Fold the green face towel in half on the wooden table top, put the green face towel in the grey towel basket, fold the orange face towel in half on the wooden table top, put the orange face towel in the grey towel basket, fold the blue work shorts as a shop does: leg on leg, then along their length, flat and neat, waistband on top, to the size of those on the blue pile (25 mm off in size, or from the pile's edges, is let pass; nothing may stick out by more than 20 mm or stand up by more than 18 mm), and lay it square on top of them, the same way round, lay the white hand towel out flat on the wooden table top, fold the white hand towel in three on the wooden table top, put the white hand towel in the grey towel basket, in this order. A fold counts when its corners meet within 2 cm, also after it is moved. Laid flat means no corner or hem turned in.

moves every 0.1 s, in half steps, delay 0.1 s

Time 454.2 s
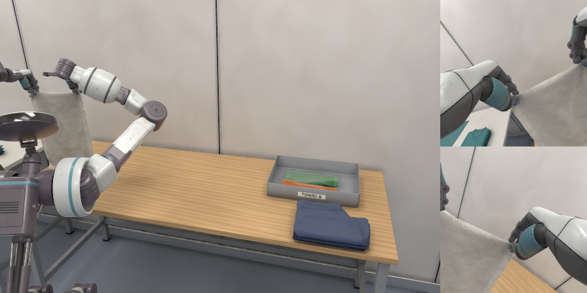C523 R312618735489591541503459591000t523551650i530570654m506570653e418638684 L257619733513591540497541409000t523450653i531430655m506434653e158628631

B498493496
B496489494
B495485492
B494481490
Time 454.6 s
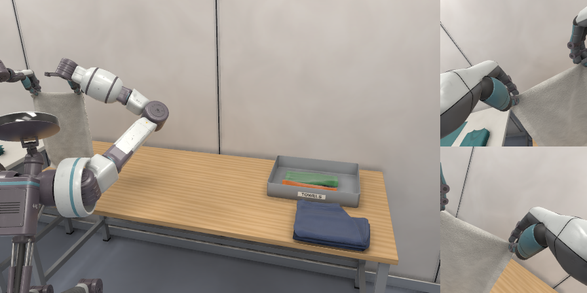C523 R316618734490591541504459591000t523551650i530570654m506570653e421638682 L260619733514591540496541409000t523450653i531430655m506434653e161628632

B493478488
B491475486
B490472484
B489469483
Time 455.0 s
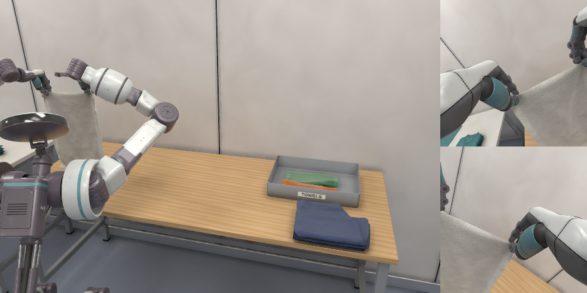C523 R331618732491591541507459591000t523551650i530570654m506570653e435638676 L275619732515591539493541409000t523450653i531430655m506435653e173628634

B488466481
B488464480
B487463479
B487462479
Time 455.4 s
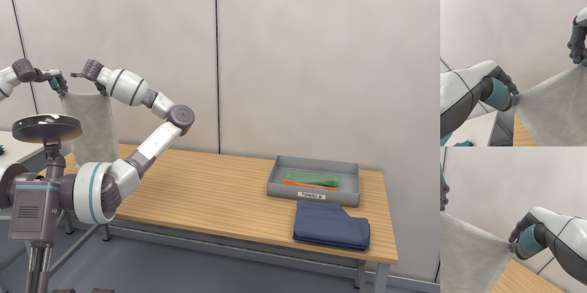C523 R355618726493591542512459590000t523551650i530570654m506570653e455638664 L299619729517591538488541409000t524450653i531430655m506435653e191628637

B486461478
B486460478
B486460478
B486460478
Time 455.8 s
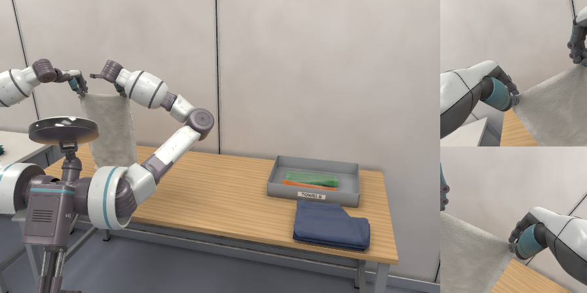C523 R381618717496591542517459590000t522551650i530570654m506570653e478638650 L326619724520591537483541410000t524450653i531430655m506435653e213628639

B486461478
B487462479
B488464480
B488465481
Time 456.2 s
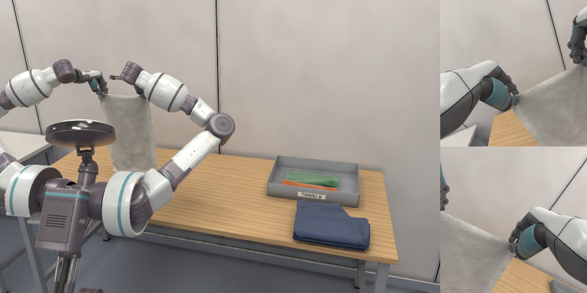C523 R408618707498590543523459588000t522551650i530570654m506570653e500638634 L353619717522591536477541412000t524450653i531430655m506435653e235628640

B489468482
B490470483
B491473485
B492476487
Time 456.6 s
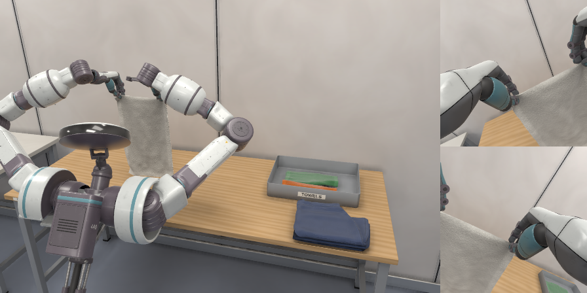C523 R428618698500590543527459587000t522551650i530570654m506570653e517638619 L373619711523591535473541413000t524450653i531430655m506435653e253628640

B493480489
B494484491
B496488493
B497491495
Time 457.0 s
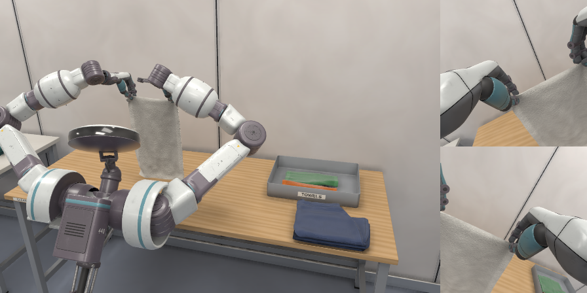C523 R444618690502590543531459586000t522551650i530570654m506570653e528638610 L390619706525591534469541414000t524450653i531430655m506435653e265628639

hold
hold
hold
hold
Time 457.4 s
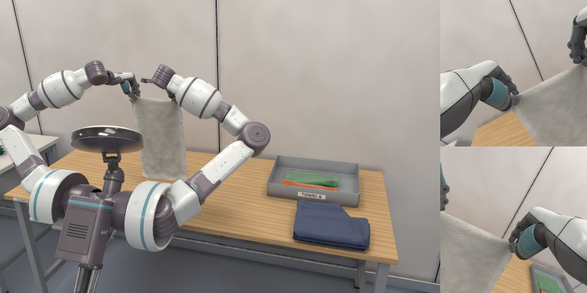C523 R447618688502590543531459586000t522551650i530570654m506570653e531638607 L394619704525591534469541414000t524450653i531430655m506435653e268628638

hold
hold
hold
hold
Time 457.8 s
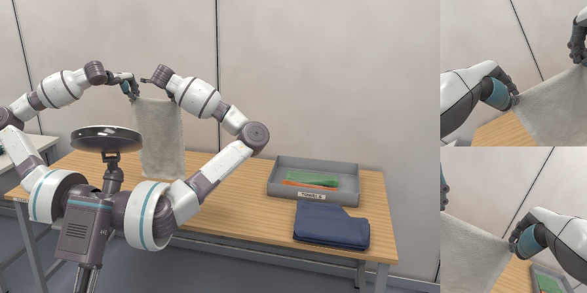C523 R447618689503591542531459586000t522551650i530570654m506570653e531638607 L393619704525591534469541414000t524450653i531430655m506435653e268628638

hold
hold
hold
hold
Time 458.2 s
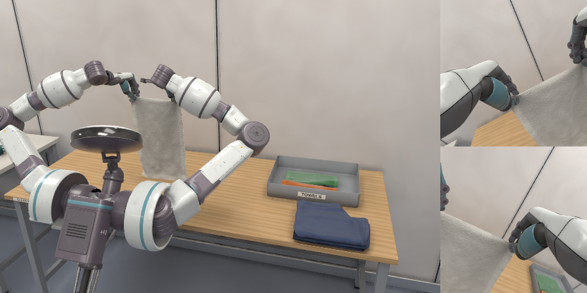C523 R447618689503591542531459586000t522551650i530570654m506570653e531638607 L393619704525591534469541414000t524450653i531430655m506435653e268628638

hold
hold
hold
hold
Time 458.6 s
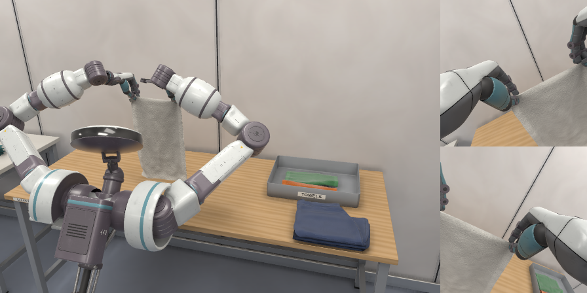C523 R447618689503591542531459586000t522551650i530570654m506570653e531638607 L393619704525591534469541414000t524450653i531430655m506435653e268628638

hold
hold
hold
hold
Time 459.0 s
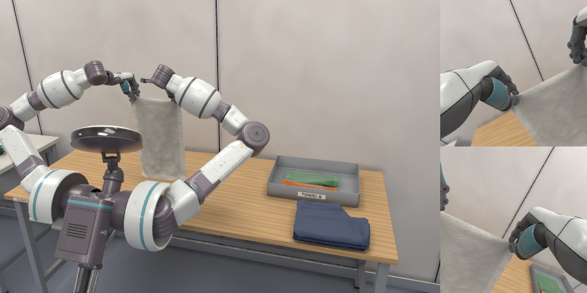C523 R447618689503591542531459586000t522551650i530570654m506570653e531638607 L393619704525591534469541414000t524450653i531430655m506435653e268628638

hold
hold
hold
hold
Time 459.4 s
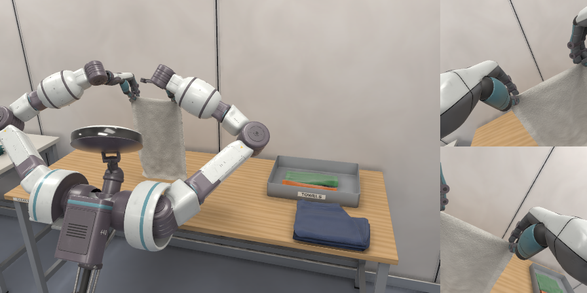C523 R447618689503591542531459586000t522551650i530570654m506570653e531638607 L393619704525591534469541414000t524450653i531430655m506435653e268628638

hold
hold
hold
hold
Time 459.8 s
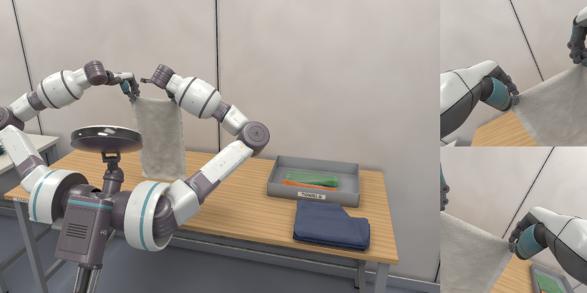C523 R447618689503591542531459586000t522551650i530570654m506570653e531638607 L393619704525591534469541414000t524450653i531430655m506435653e268628638

hold
R498500499 L498500499
R492502497 L492502497
R484502491 L484502491
R475504487 L473504486
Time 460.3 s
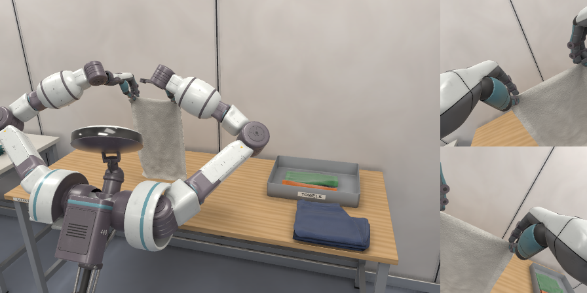C523 R446618688503591542531459586000t522551650i530570654m506570653e530638607 L392619704525591534469541414000t524450653i531430655m506435653e267628638

R469504482 L467504481
R464504481497500500500 L463506480497500500500
R464504481 L464506481
R464506481 L464506481
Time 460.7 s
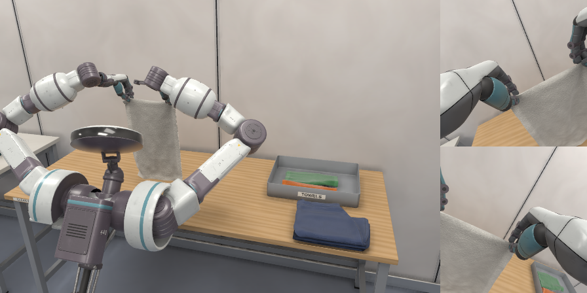C523 R439619685502591542532460586000t522551650i530570654m506570653e528637610 L385620700525591533469540414000t524450653i531430655m506435653e262631634

R465506480 L464506481499500502500
R465504480497500500500 L465504480
R465504480e481482509 L465506480
R466506482e482482507 L465506480
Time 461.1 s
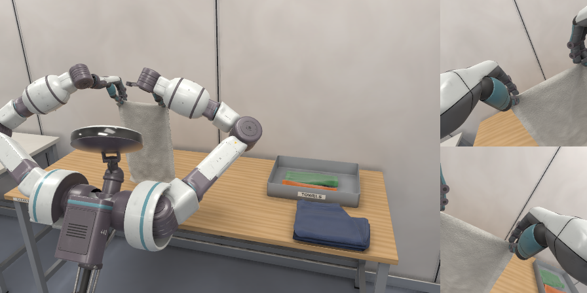C523 R432620680502591541532461586000t522551650i530570654m506570653e524635613 L378622696525591533469540414000t524450653i531430655m506435653e257634630

R464506481e483472500 L463506480497500500500
R464506481e487462491 L465504480
R465504480499500502500e486466492 L464504481e479524485
R465504480e482480504 L465504480499500502500
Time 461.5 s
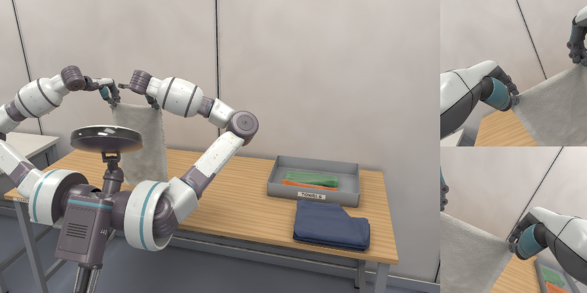C523 R424622677502591541532461586000t522551650i530570654m506570653e520629613 L371623692525592532469539413000t524450653i531430655m506435653e251638625

R466506482497500500500e479488512 L464508481
R466506482 L464506481
R466506482 L463506480497500500500
R465504480 L464504478
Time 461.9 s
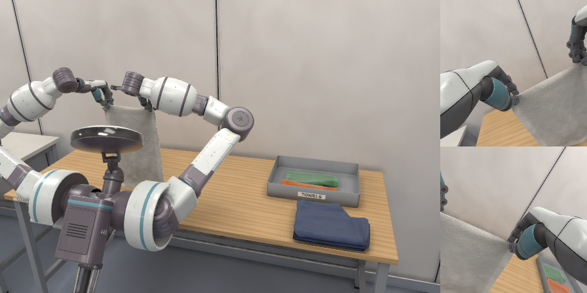C523 R417623673502592539532462587000t522551650i530570654m506570653e516625614 L363624688524592531468538413000t524450653i531430655m506435653e247644621

R465504480499500502500 L465504480
R465506480497500500500 L465506480
R466506482e474482508 L464506481499500502500
R464506481e481470496 L464506481
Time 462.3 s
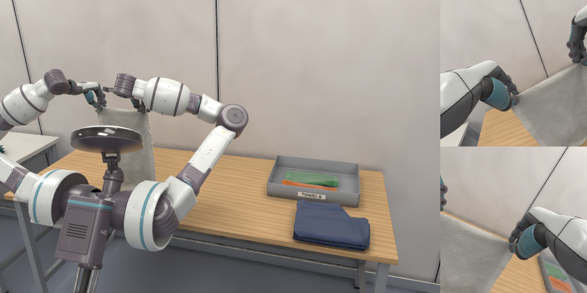C523 R410624668501592538532463587000t522551650i530570654m506570653e510623617 L356625683524592531468537413000t524450653i531430655m506435653e242648617

R467504481499500502500e481460486 L464506481497500500500
R469504482e483466490 L469504482
R473504486 L472504484
R480504490 L481504489
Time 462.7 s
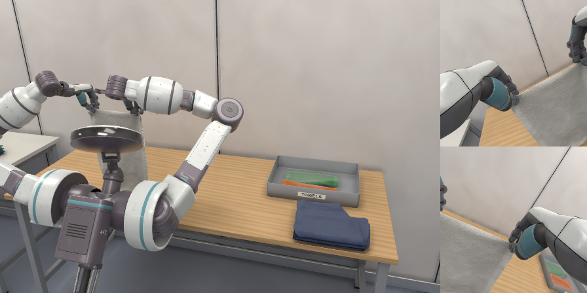C523 R403625664501592538532464587000t522551650i530570654m506570653e506616616 L349626679524592530468536412000t524450653i531430655m506435653e239653612

R488504493 L486504495
L494500498
R500500497
hold
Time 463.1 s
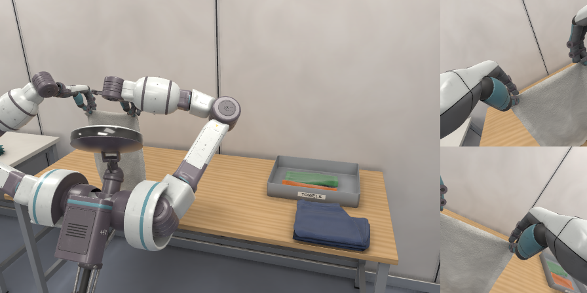C523 R400626663501593538532464588000t522551650i530570654m506570653e503615617 L347627678524593529468536412000t524450653i531430655m506435653e237655610

hold
hold
hold
L498500499
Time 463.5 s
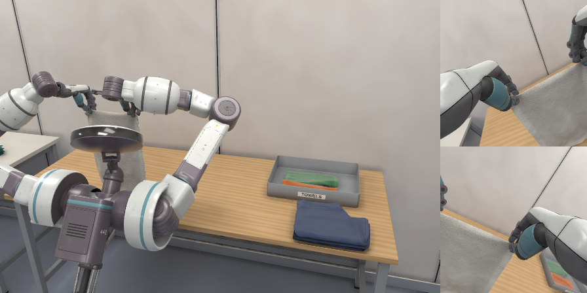C523 R400626663501593538532464588000t522551650i530570654m506570653e503615617 L347627678524593529468536412000t524450653i531430655m506435653e237655610

L497500500
hold
hold
hold
